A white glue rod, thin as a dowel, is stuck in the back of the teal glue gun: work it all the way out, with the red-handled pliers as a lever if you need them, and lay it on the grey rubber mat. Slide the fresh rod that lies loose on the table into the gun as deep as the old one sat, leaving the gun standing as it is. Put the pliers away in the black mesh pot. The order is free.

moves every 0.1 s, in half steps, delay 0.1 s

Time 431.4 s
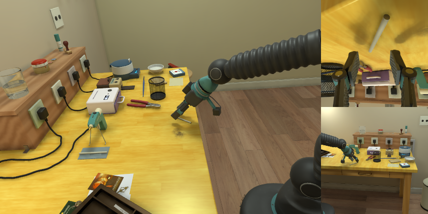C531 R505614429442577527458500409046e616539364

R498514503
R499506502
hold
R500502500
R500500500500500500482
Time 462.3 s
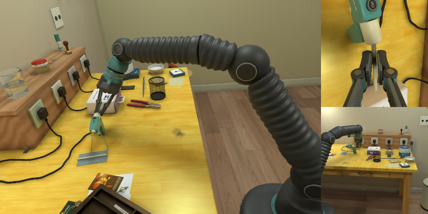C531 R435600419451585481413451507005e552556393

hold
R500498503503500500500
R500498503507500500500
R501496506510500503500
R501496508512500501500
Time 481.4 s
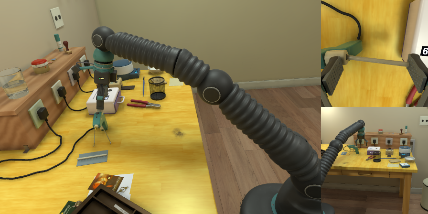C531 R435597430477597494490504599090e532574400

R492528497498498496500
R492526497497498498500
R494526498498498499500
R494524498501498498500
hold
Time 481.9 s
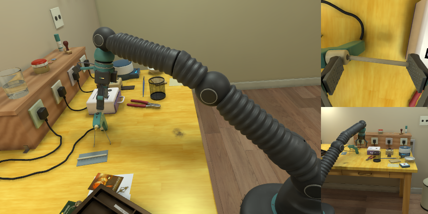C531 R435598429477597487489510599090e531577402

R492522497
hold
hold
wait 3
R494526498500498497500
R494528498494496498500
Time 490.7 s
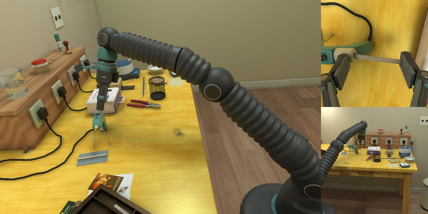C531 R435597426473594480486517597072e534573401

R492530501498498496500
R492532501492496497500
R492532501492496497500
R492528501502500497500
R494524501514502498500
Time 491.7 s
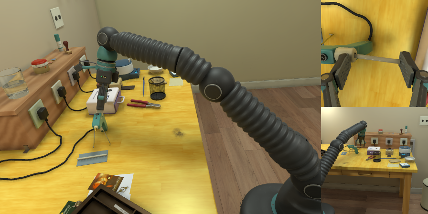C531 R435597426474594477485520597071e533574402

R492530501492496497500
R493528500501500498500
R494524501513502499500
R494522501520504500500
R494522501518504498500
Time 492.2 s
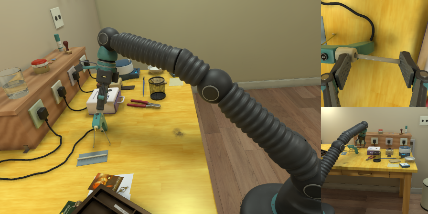C531 R435597426474594477485520597070e534574402

R493526500510500497500
R493528500500498497500
R493528500497498498500
R493528500500498497500
hold
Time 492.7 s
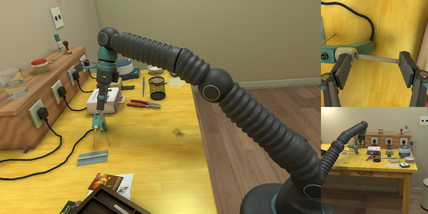C531 R435597426474593474485522596070e533575403

hold
hold
hold
hold
R493526500504500498489
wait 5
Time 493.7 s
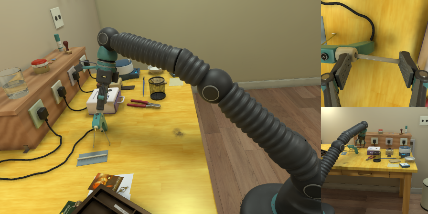C531 R435597426474593474485522596069e533575403

hold
hold
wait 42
R492528501502500497500
R492530501500498497500
R493530500500498497500
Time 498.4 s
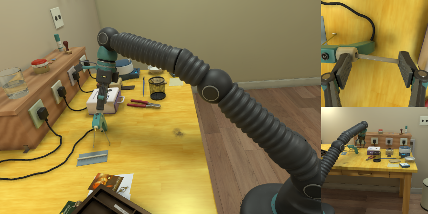C531 R435597426475593473484524596068e532576404

R494526501507500497500
R494524501514502498500
R494522501518504498500
R494524501516502499500
R493526500507500497500
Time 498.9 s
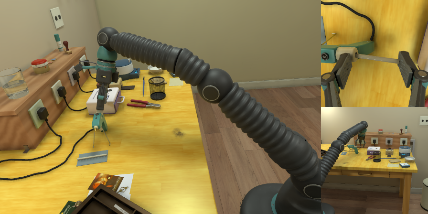C531 R435597426474594477485520597068e534574402

R493528500500498497500
R493530500500498497500
R493528500500498497500
R493528500
hold
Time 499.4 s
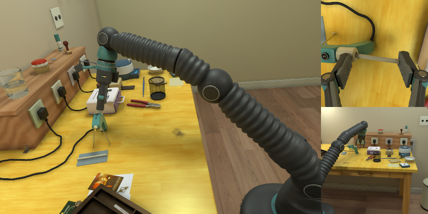C531 R435597426474593474484523596068e533576404

hold
hold
hold
R497502500500500500500
hold
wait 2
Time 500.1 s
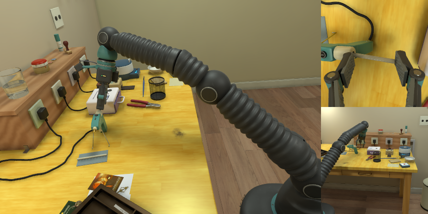C531 R435598426475593472484524596059e532576404

hold
hold
R502500501500500500512
hold
hold
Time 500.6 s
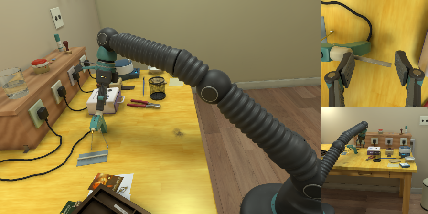C531 R435598426475593473484523596060e533576404

hold
hold
hold
R499506502504496501500
R498510503510492500462
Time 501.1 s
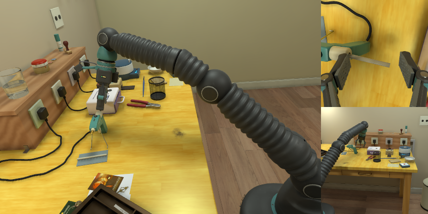C531 R435598426475593474483522596071e533576403

R500502503515484503500
R505492504515476506500
R507488500516472509500
R504496498517470510500
R505496496519470511500
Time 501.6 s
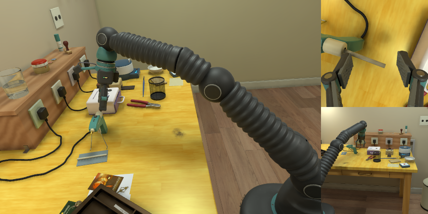C531 R436597426474595482462507592049e535572401

R504500498519468511500
R502502497519468511500
R502502494520468510500
R504500495520470510500
R502500497517470510500
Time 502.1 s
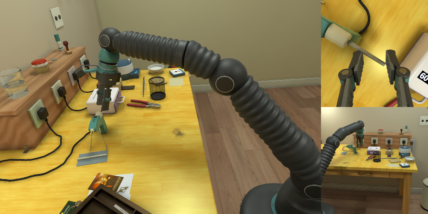C531 R436597425469594490438488577033e542564396

R502500497517468510500
R502500497519468511500
R504498495519470511500
R504498495517470510500
R504500495519468508500
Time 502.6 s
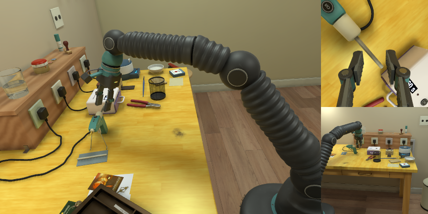C531 R437597424462592495421470554033e548558393

R504500495520468510500
R504498495519468511500
R504498495517470510500
R502500497517470510500
R501498496519468511500
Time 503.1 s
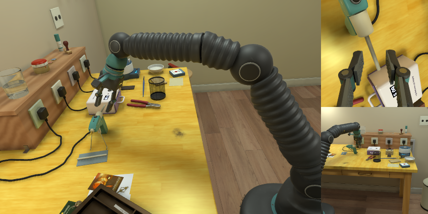C531 R438597423455589499413456523033e554554390

R504498495517470510500
R504500495516472509500
R502500497513478507500
R501500498509486504500
R501498498505494504500
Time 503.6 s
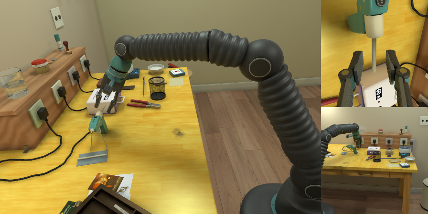C531 R438597422449586499414449498033e558551388

hold
hold
hold
R500504500497500498484
R498506499494502498500
R494508498492506497500
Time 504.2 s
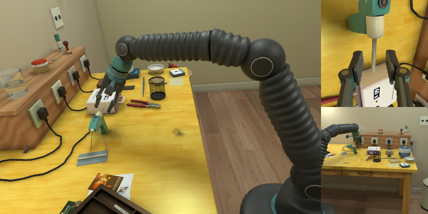C531 R438597422449586499414449497033e558551388

R492508497492508497500
R494510498492506497500
R497506498494504498500
hold
hold
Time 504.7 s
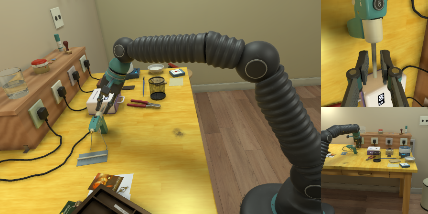C531 R437599421450587496413450505017e556553389

hold
R500500500500500500482
hold
hold
hold
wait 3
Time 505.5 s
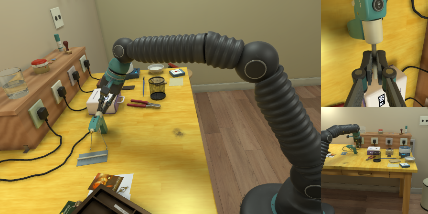C531 R437599421450587496413451505005e556553389

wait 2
R500500503500502500500
R499498504
R499498509
R497498510
R496498512502502501500
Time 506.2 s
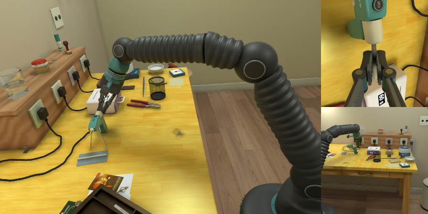C531 R436599423450587496413451506005e555553390

R496498512
R496500512500502500500
R496500512500502500500
R497500510
R499498509503502500500
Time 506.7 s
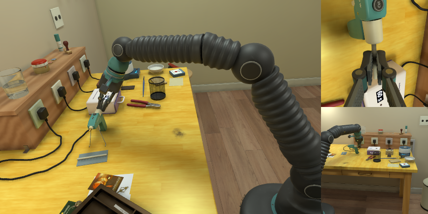C531 R435599425450587498413450507005e554554391

R500500507
R499500504500502500520
hold
hold
hold
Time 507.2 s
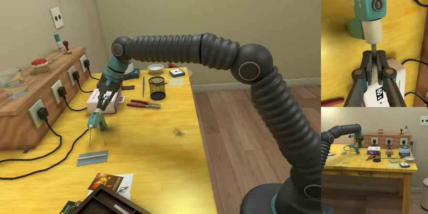C531 R435599427450587499414450508018e553555391

hold
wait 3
R504492501500502500514
R509486504498508499540
R516480509495516496500
R519480511491522496500
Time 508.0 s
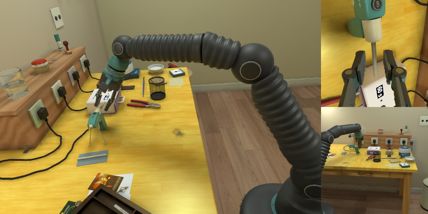C531 R436597427451587500414451511037e554554391

R522486518487528493500
R522494521486532492500
R521500522484534491500
R521500522486534492500
R521504525486536492500
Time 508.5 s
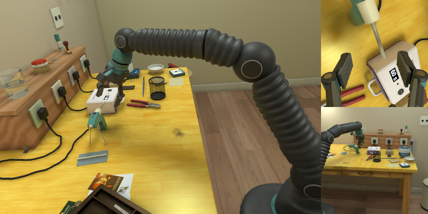C531 R442595432456590502418459540066e555554393

R520504524486536492500
R521504522486536492500
R521504522486536492500
R522504524487536493500
R521506525487536493500
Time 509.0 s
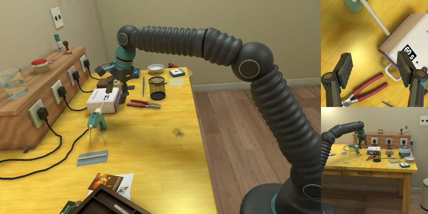C531 R447596438463593503434471569066e555555395

R521506522487536493500
R521508522487536493500
R521508522489536492500
R520508524490536493500
R521510522490536493500
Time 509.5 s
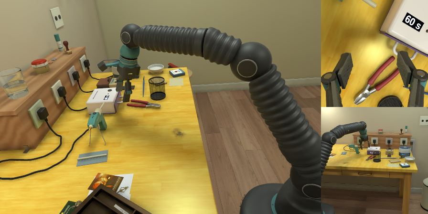C531 R453598444470595504459484590066e555556398

R521510522490536493500
R521512522490538493500
R521512522490538493500
R521512522492538494500
R521512522493536493500
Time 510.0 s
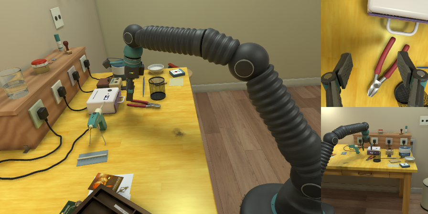C531 R458601450477597504491494599066e554557400

R521514522493536493500
R520514524493538493500
R519514521495538494500
R518514520495534494500
R514510515496526495500
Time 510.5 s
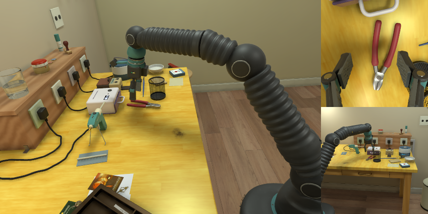C531 R464604456485599505524499597066e554558403

R509508511497518498500
hold
hold
hold
hold
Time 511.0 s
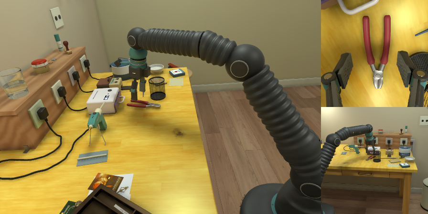C531 R465606458487599504535500594066e554559404

R498508503500500500497
R493518507500500500497
R485532511
R479540512
R480544510
R488536506
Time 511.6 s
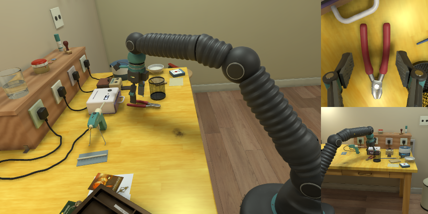C531 R462613460487599504535500594063e550562406

R495522504
R499512502
hold
hold
hold
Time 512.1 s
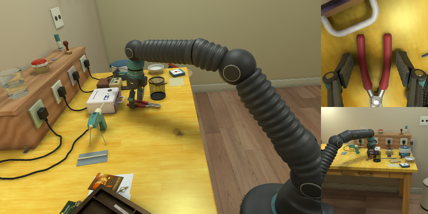C531 R461617461487599504535500594063e549562406

R500498500500500500460
R500498500500500500460
R500500500500500500460
hold
hold
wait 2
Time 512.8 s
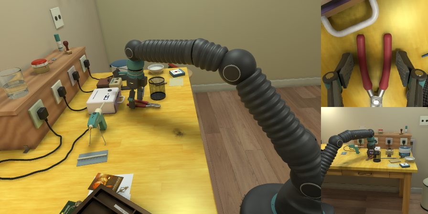C531 R461617461487599504535500594060e549562406

R500500500500500500460
R500500500500500500460
R500500500500500500490
R500500500500500500490
R500500500500500500490
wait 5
R503488500500500503500
R504472498501500506500
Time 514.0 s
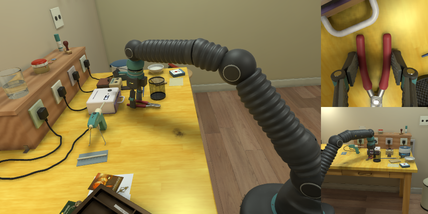C531 R461617461487599505535500594048e550562406

R510446497505498511500
R512432497505498516500
R514420501505498521500
R514424505506498522500
R513430509508498526500
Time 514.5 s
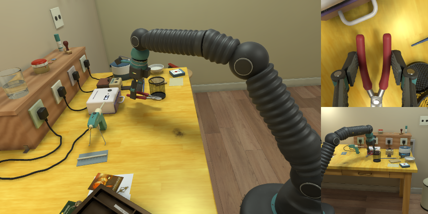C531 R463602461474596508533501594048e559555402

R514434515509498529500
R514438518508498530500
R513442517508496530500
R514446518511496530500
R513450517511498530500
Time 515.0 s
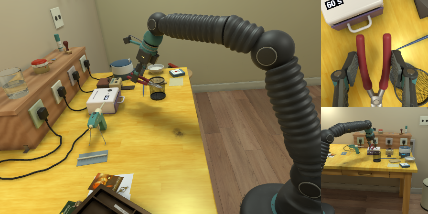C531 R466586464449585514530502595048e573547397

R513454517509498529500
R513458517509496529500
R514462518508496530500
R514464515508496530500
R514468515509498529500
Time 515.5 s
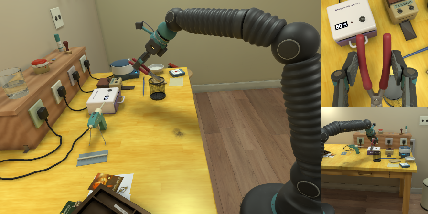C531 R470574469428567518527502596048e583543392

R515470516511498530500
R514476518508498530500
R514480518508496530500
R514484515509496529500
R515484516511498530500
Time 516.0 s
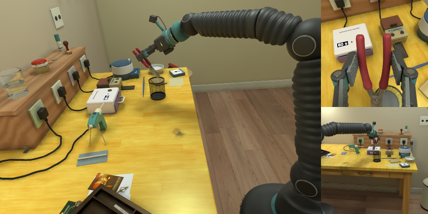C531 R473568473413544521524502597048e589541389

R514490515509498529500
R514494515507498527500
R509496511506498522500
R507496507505498514500
R503498502503498507500
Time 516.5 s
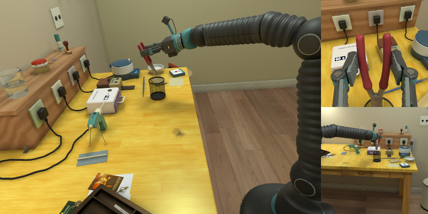C531 R476566477405521522522500598048e591541389

R502498501
hold
hold
hold
R503510500
R504522498
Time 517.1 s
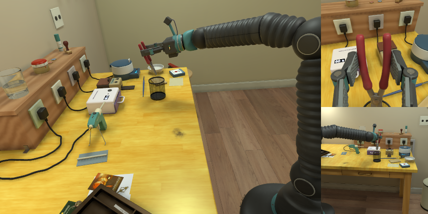C531 R477566477404520521521499598048e591541389

R508540499
R511556498
R511564498
R510562497
R510556497
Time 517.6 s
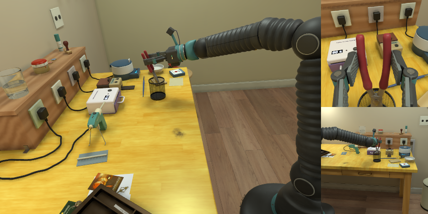C531 R479579477404519521521499598048e591541390

R510548497
R507536497
R506522499
R503510500
hold
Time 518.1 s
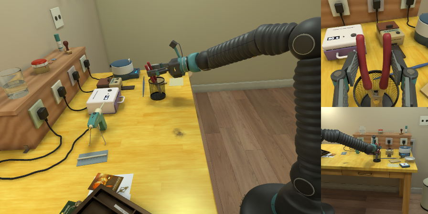C531 R481589476404520521521499598048e590542392

hold
hold
R500500500
R500506500
R500510500
R500512500
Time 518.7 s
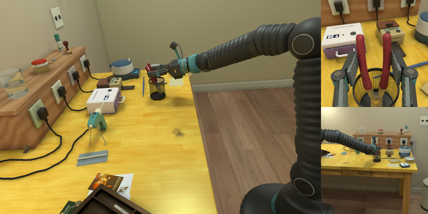C531 R481590476404520521521500598048e589542392

R500510500
R500512500
R500512500
R500500500
hold
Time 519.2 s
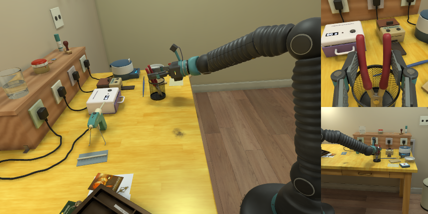C531 R481592476404519521521499598048e589542393

hold
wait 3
R500498500499502502519
R500500500
hold
R503498500
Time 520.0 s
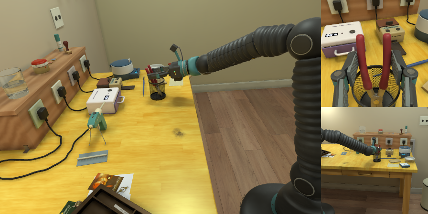C531 R481592476404519522522500597057e589542392

R510494497
R521488495
R537474493
R551458490
R559442486
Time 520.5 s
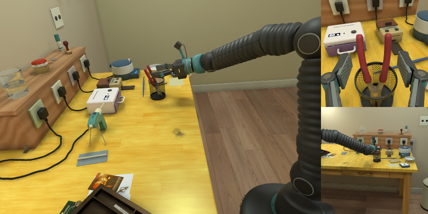C531 R488587475404519522522500597067e594540387

R559434486
R548442488
R532460493
R517482497
R506492499
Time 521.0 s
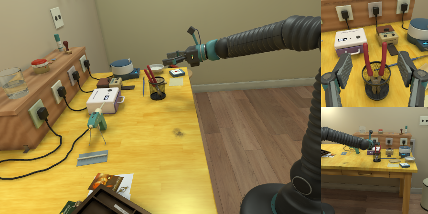C531 R499575472404519522522500597067e601539378

hold
hold
hold
hold
hold
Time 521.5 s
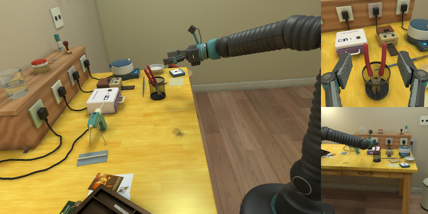C531 R499574472404519522522500597067e601539378

hold
hold
hold
hold
hold
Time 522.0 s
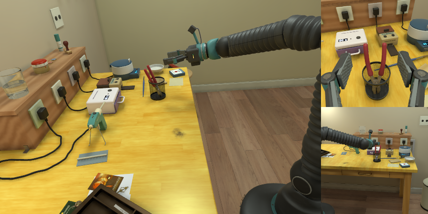C531 R499574472404519522522500598067e601539378

done
